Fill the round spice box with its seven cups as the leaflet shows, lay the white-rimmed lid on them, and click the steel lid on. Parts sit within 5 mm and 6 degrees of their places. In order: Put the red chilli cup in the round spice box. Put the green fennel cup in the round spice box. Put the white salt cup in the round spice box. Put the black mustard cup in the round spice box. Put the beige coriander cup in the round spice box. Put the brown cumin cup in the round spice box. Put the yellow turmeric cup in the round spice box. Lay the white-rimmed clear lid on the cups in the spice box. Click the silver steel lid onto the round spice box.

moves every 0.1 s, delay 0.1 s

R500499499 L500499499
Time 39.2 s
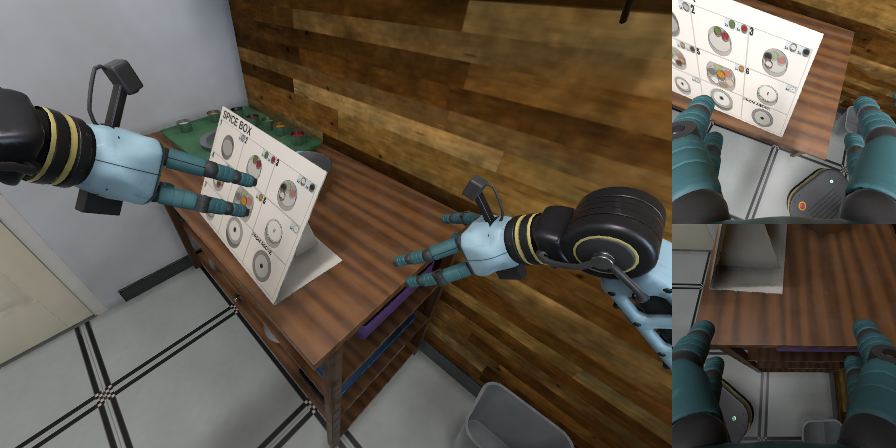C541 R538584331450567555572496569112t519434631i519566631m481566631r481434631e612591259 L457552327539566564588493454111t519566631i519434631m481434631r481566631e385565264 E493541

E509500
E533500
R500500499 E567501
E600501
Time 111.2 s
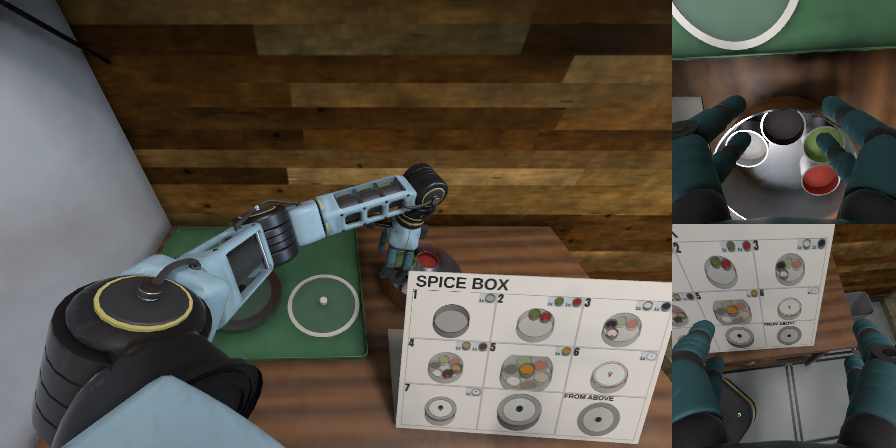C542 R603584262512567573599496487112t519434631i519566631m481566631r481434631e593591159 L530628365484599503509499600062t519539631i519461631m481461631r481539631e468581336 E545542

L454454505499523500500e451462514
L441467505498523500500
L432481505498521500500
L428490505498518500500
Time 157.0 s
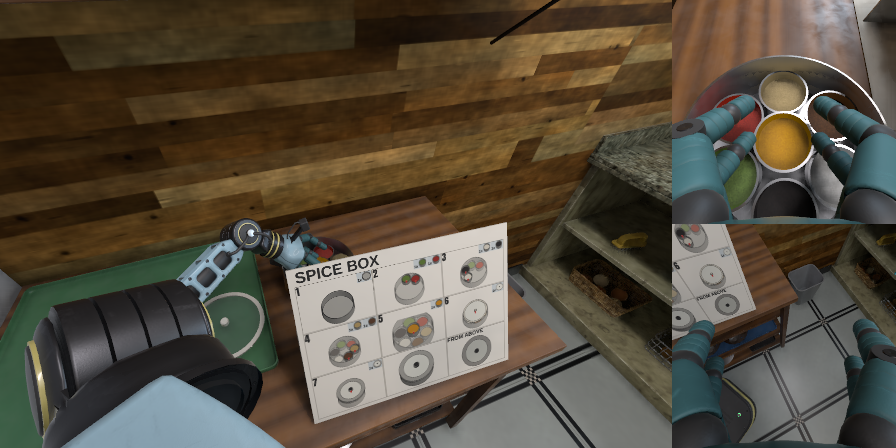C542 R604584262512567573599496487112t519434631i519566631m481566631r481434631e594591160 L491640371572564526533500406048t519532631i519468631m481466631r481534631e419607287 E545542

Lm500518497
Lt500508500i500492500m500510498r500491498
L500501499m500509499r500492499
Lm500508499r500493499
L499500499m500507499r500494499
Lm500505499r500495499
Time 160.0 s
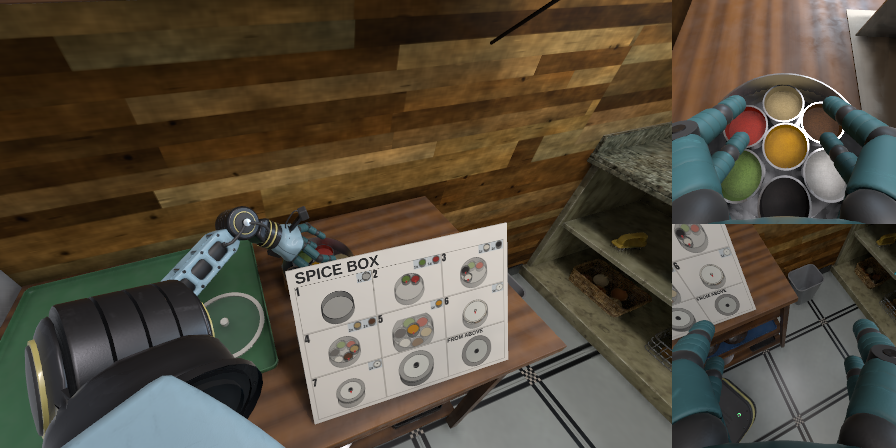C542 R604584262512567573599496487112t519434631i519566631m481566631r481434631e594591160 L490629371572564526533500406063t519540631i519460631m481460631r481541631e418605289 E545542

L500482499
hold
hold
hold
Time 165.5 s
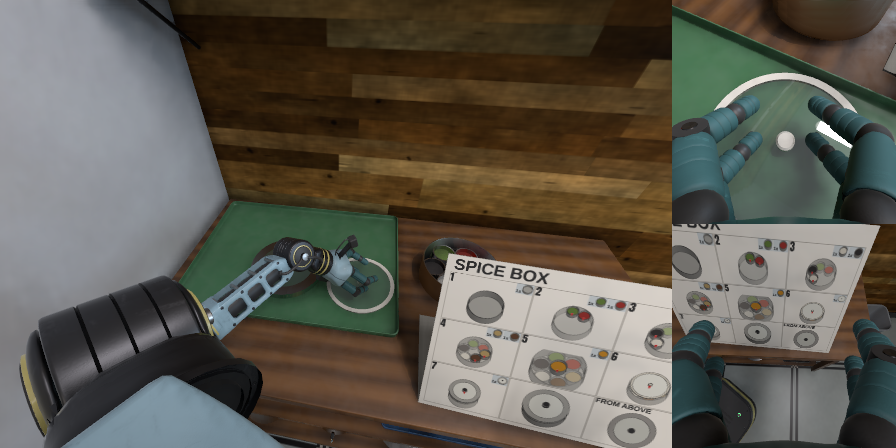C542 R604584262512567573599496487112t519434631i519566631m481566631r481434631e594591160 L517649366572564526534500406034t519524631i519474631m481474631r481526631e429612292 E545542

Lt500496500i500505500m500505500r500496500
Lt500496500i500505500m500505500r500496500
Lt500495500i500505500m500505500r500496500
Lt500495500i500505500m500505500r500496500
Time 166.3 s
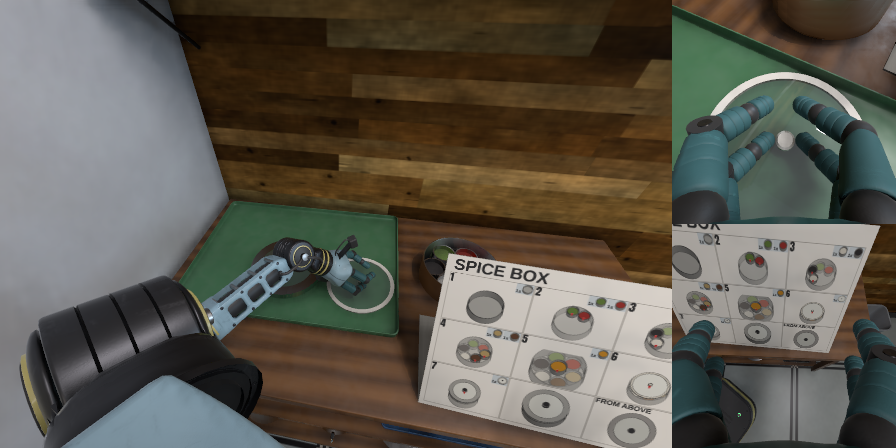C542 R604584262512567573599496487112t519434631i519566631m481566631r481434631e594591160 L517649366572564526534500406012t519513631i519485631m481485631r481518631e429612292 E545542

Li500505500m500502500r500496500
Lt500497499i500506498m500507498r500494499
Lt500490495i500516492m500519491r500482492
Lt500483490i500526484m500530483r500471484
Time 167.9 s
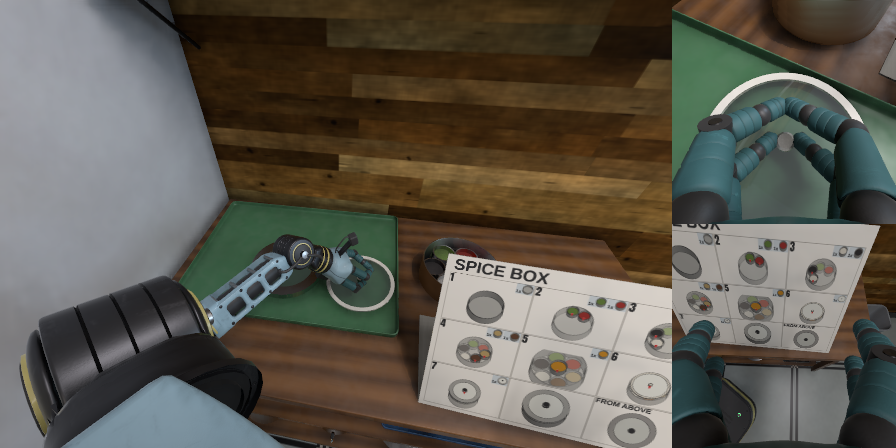C542 R604584262512567573599496487112t519434631i519566631m481566631r481434631e594591159 L517643366572564526534500406000t519506628i519495628m481488630r481516630e429611293 E545542

L508433510e503490528
L515435518t500492496e512488538
L527451529e525489546
L539468536i500513493e537489547
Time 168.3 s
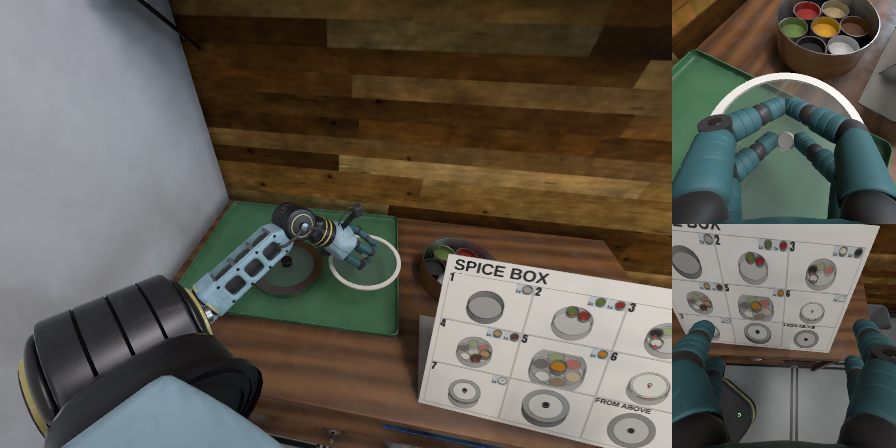C542 R604584262512567573599496487112t519434631i519566631m481566631r481434631e594591160 L520623370572565526534500406000t519506628i519495628m481488630r481516630e432608304 E545542

L552484531r500479490e546493541
L562492520e552496532
L568496505e554499522
L571497494e554500514
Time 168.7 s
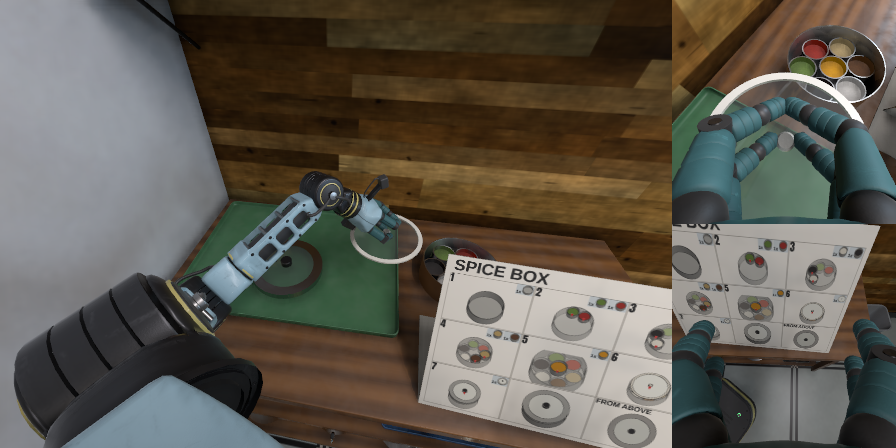C542 R604584262512567573599496487112t519434631i519566631m481566631r481434631e594591159 L537617380572565525534499406000t519506628i519495628m481488630r481516630e448606316 E545542

L572498485e554500507
L571499480e554500502
L570501477
L567503477
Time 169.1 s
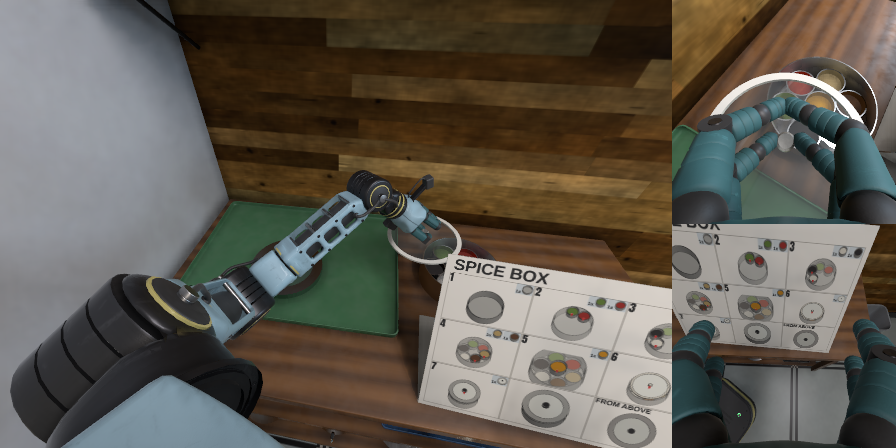C542 R603584262512567573599496487112t519434631i519566631m481566631r481434631e593591159 L560617376572565526534500406000t519506628i519495628m481488630r481516630e465606318 E545542

L556507480
L542510485
L524508490
L511505494
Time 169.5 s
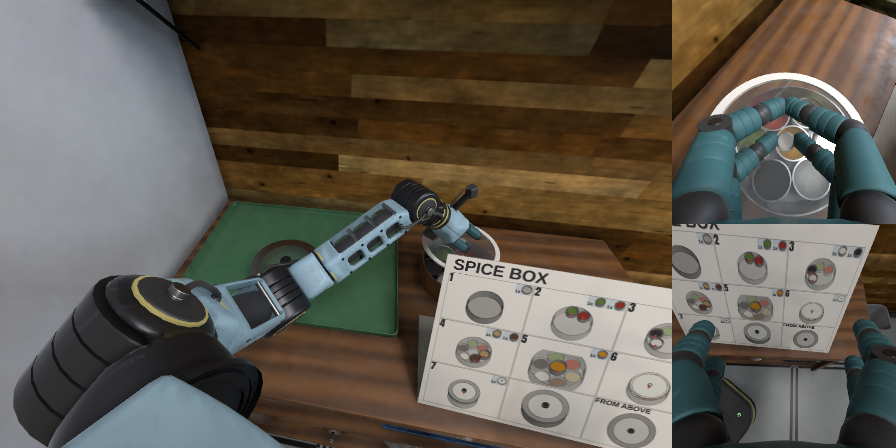C542 R603584262512567573599496487112t519434631i519566631m481566631r481434631e593591159 L578620371572565526534500406000t519506628i519495628m481488630r481516630e476604317 E545542

hold
hold
hold
hold
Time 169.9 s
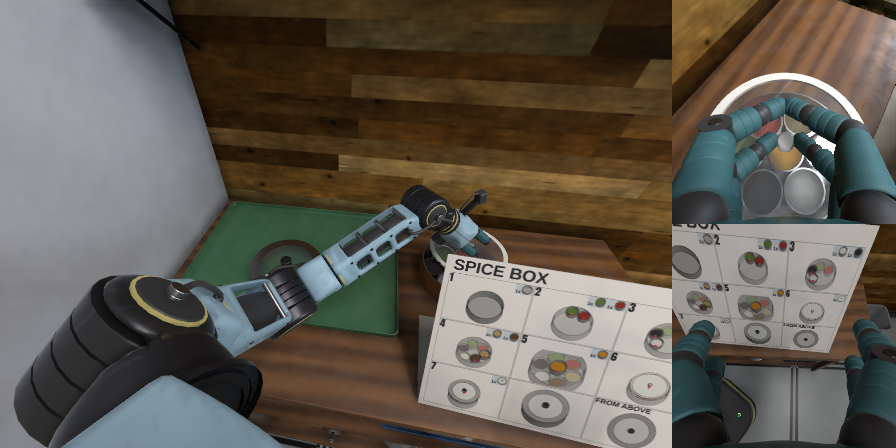C542 R603584262512567573599496487112t519434631i519566631m481566631r481434631e593591159 L580621370572564526534500406000t519506628i519495628m481488630r481516630e477604317 E545542

L499511500
L498521501e501505493
L498529501e500507492
L498528500
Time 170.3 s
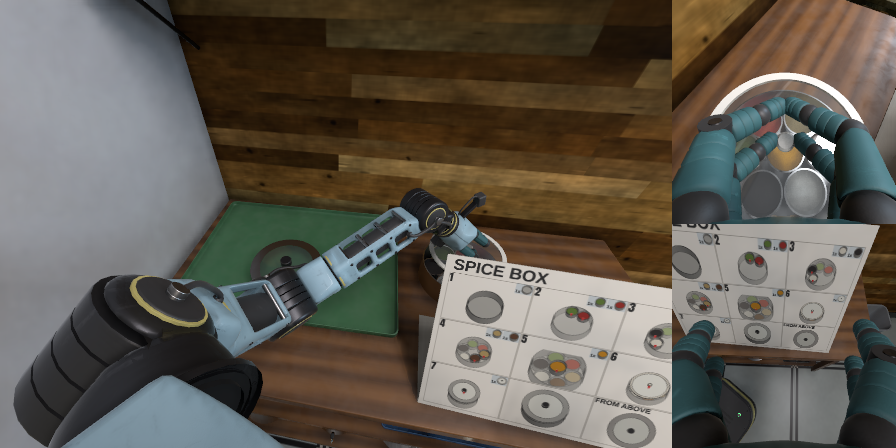C542 R603584262512567573599496487112t519434631i519566631m481566631r481434631e593591159 L580625370572564526534500406000t519506628i519495628m481488630r481516630e477606315 E545542

L498525500
L498520500
L499517500
L498516499
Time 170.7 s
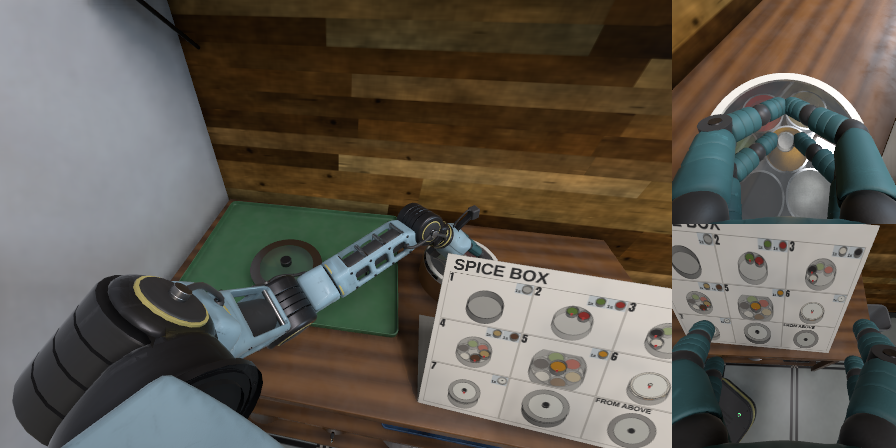C542 R603584262512567573599496487112t519434631i519566631m481566631r481434631e593591159 L580633370572564526534500406000t519506628i519495628m481488630r481516630e476607314 E545542

L499514499
L499513499
L499509499
hold
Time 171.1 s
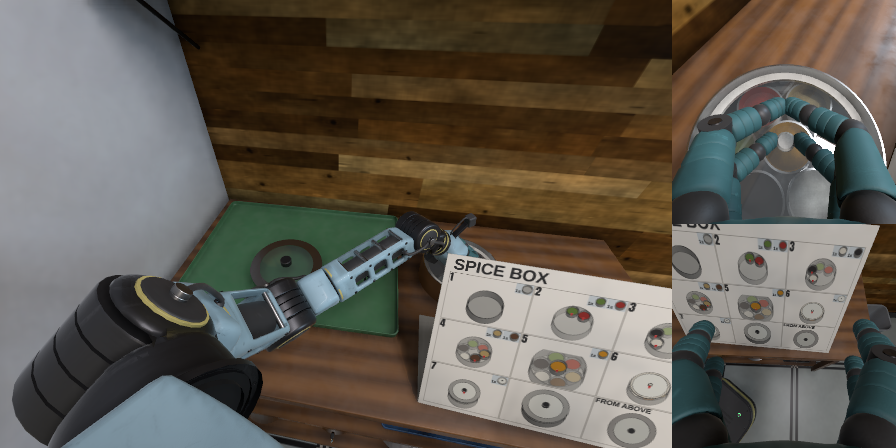C542 R603584262512567573599496487112t519434631i519566631m481566631r481434631e593591159 L580638370572564526534500406000t519506628i519495628m481488630r481516630e476607313 E545542

hold
hold
hold
L499500500t500494497i500510495m500518491r500481492
Lt500504500i500498499m500506496r500492496
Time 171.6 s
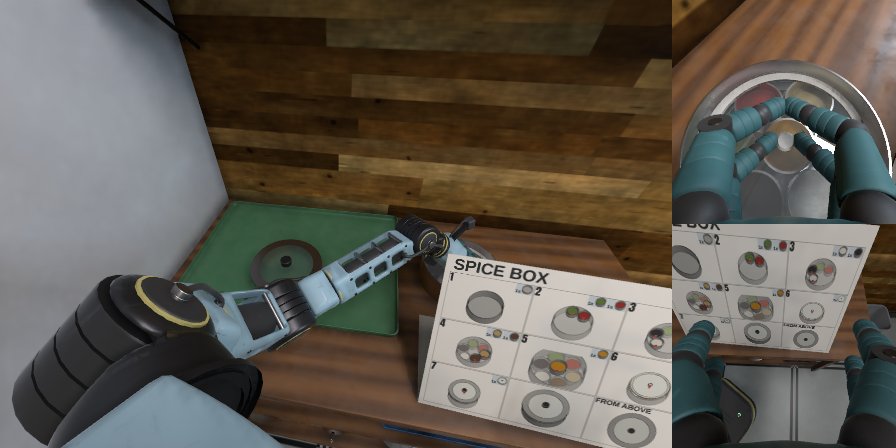C542 R603584262512567573599496487112t519434631i519566631m481566631r481434631e593591159 L580639370572564526534500406000t519506628i519495628m481488630r481516630e476607313 E545542

Lt500516502i500484503m500492500r500505500
Lt500519503i500479504m500487501r500510501
Li500482503m500486501r500511501
Lm500491501
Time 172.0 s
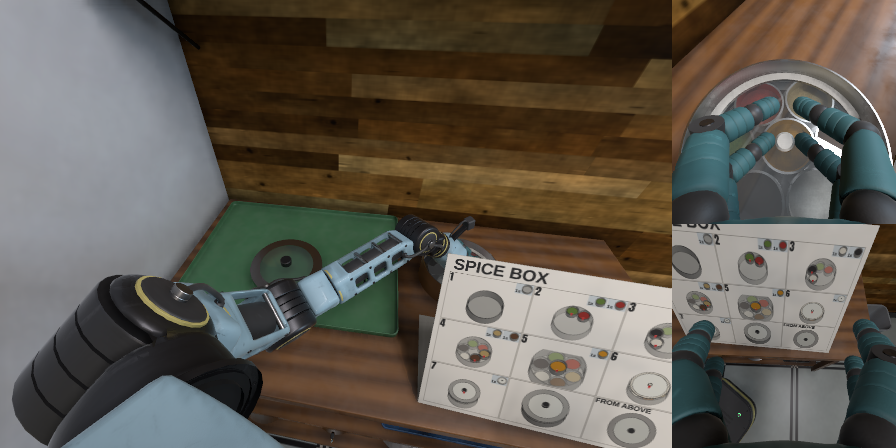C542 R603584262512567573599496487112t519434631i519566631m481566631r481434631e593591159 L580639370572564526534500406024t519522631i519481631m481480631r481521631e476607313 E545542

Lm500496500r500503500
hold
L498492500500499500500
L497478500500497500500
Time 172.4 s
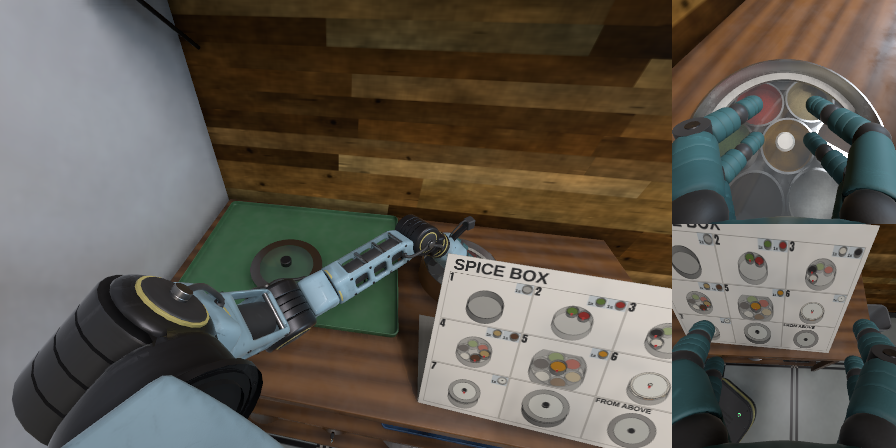C542 R603584262512567573599496487112t519434631i519566631m481566631r481434631e593591159 L580639370572564526534500406035t519526631i519474631m481474631r481526631e476607313 E545542

L488469507500495500500
L472468518500492500500e486500504
L456475528500489500500
L445485533500487500500
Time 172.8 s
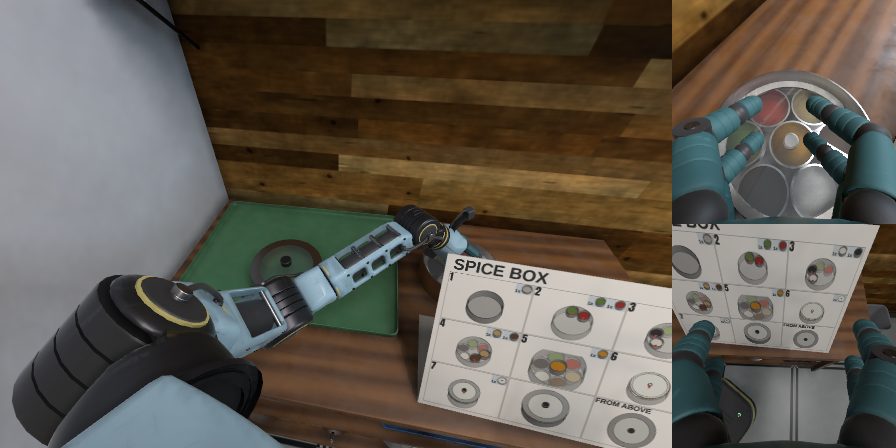C542 R603584262512567573599496487112t519434631i519566631m481566631r481434631e593591159 L575630374570564530540500408035t519526631i519474631m481474631r481526631e472607315 E545542

L438493531500486500500
L434497526500486500500e458506495
L430499517500487500500e455507489
L429500510500487500500
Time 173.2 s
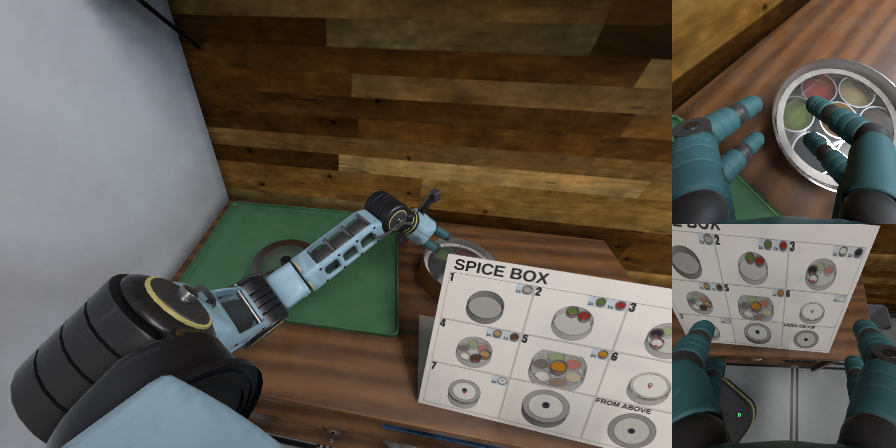C542 R603584262512567573599496487112t519434631i519566631m481566631r481434631e593591159 L555627383565564541553500415035t519526631i519474631m481474631r481526631e459609314 E545542

L428500504500488500500
L427500500500489500500
L427500497500490500500e449501475
L428500494500491500500e451499471
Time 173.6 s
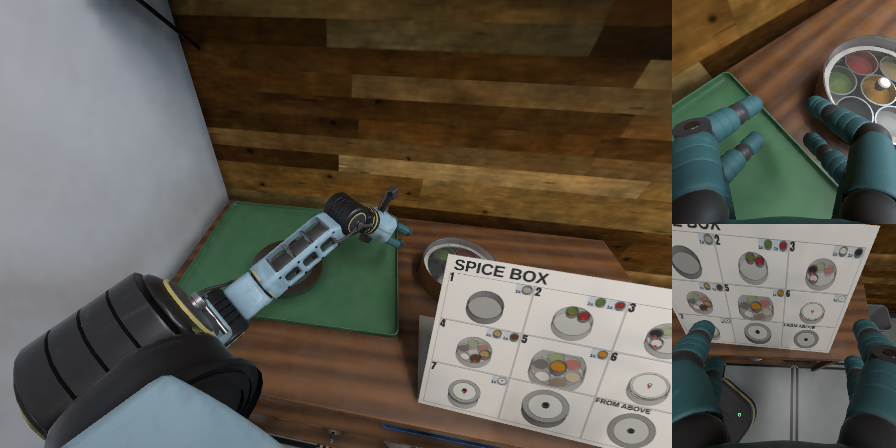C542 R604584262512567573599496487112t519434631i519566631m481566631r481434631e593591159 L532628385559564549564499423035t519526631i519474631m481474631r481526631e442610307 E545542

L428500492500492501500e453497468
L428500490500492501500
L428501489500492501500
L428501489500492501500
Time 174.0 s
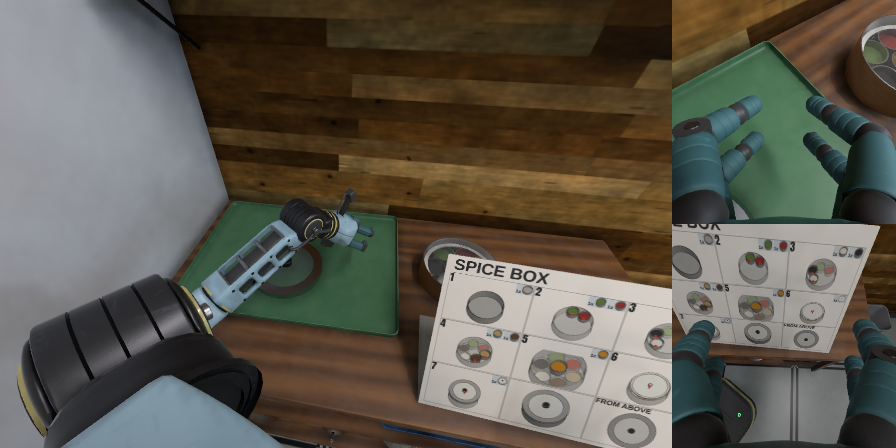C542 R604584262512567573599496487112t519434631i519566631m481566631r481434631e594591159 L508627383555564554571499429035t519526631i519474631m481474631r481526631e426609296 E545542

L428502489500492501500
L428503488500492501500e472490455
L428505488500490500500
L429508489500488500500
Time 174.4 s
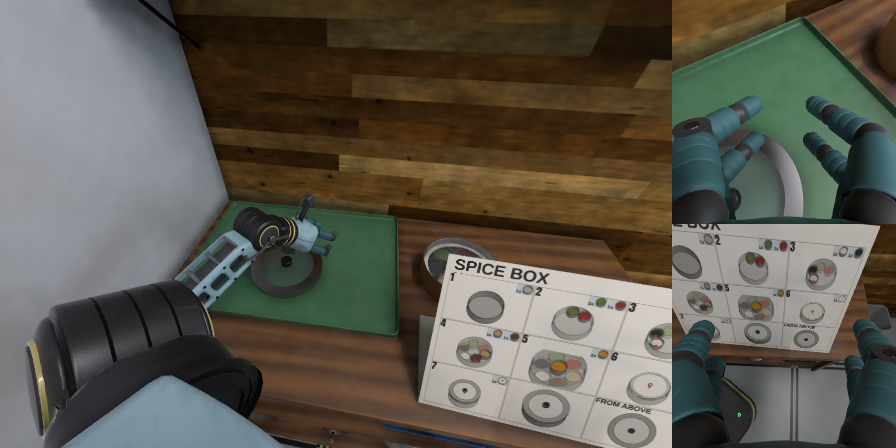C542 R604584262512567573599496487112t519434631i519566631m481566631r481434631e594591160 L485628379550564559577500436035t519526631i519474631m481474631r481526631e416605282 E545542

L438510490500487501500
L455512493500487501500
L473511495500490501500
L487508498
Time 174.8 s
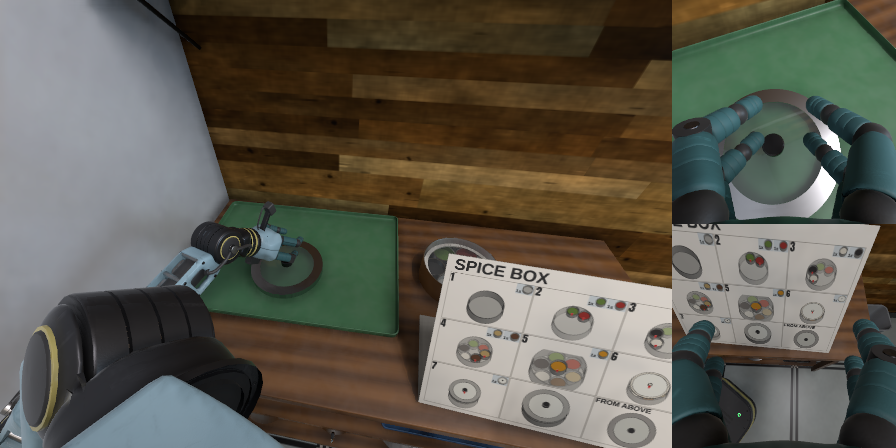C542 R604584262512567573599496487112t519434631i519566631m481566631r481434631e594591160 L467631377541564565585499447035t519526631i519474631m481474631r481526631e415604271 E545542

hold
hold
L499500499500499500500
L499500499
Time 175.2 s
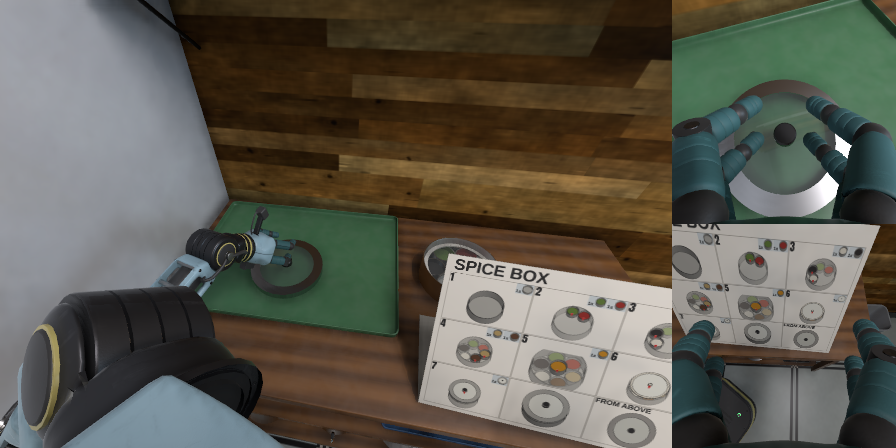C542 R604584262512567573599496487112t519434631i519566631m481566631r481434631e594591160 L465633377538564566587500450035t519526631i519474631m481474631r481526631e415604270 E545542

hold
L500501499t500506500i500494500m500495500r500506500
L501509501t500509500i500491500m500491500r500509500
L503519503m500492500
L504525506
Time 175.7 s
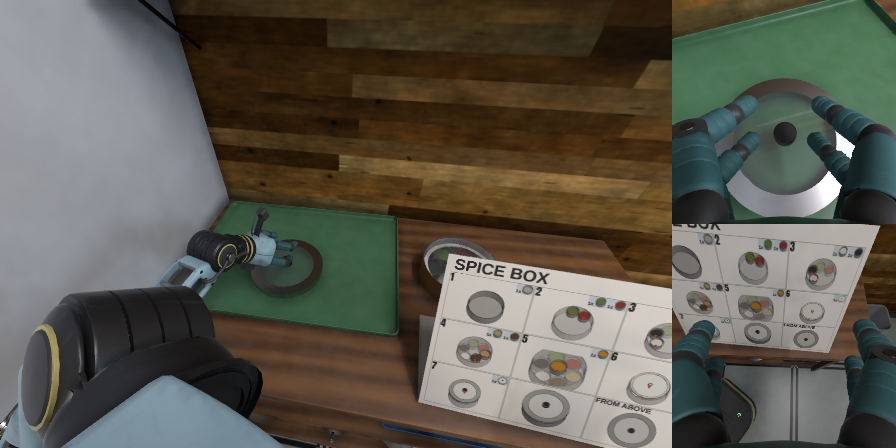C542 R604584262512567573599496487112t519434631i519566631m481566631r481434631e594591160 L465635377538564566587500450049t519533631i519468631m481467631r481533631e416605270 E545542

L504527506
L504524506
L504520505
L502513503
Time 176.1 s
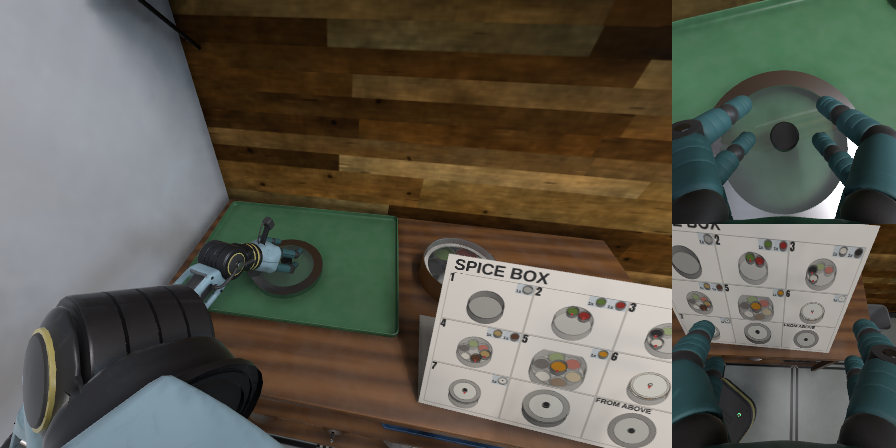C542 R604584262512567573599496487112t519434631i519566631m481566631r481434631e594591160 L467644379538564566587500450053t519535631i519466631m481465631r481535631e418607271 E545542

hold
hold
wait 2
L500500500t500488500i500512500m500512500r500488500
hold
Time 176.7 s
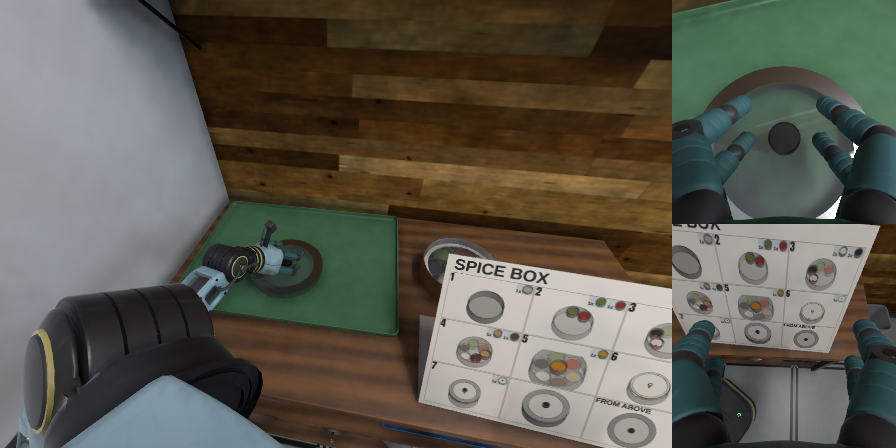C542 R604584262512567573599496487112t519434631i519566631m481566631r481434631e594591160 L467645380538564566587500450052t519534631i519466631m481465631r481535631e418607272 E545542

Lt500488500i500512500m500512500r500488500
Li500511500m500512500r500488500
L499500499t500494500i500505500m500505500r500495500
Lt500494500i500505500m500505500r500501500
